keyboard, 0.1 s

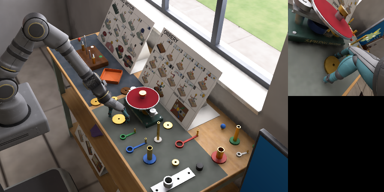R -116 1031 1014, 0 100 0, 93 0 -38, 73, tips 13 -3 105, 19 81 107, 5 84 105. Base. Camera 1043, 0 66 75, 100 0 0

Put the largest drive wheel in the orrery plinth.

> x7 thumb 0 2 0 middle 0 -1 0
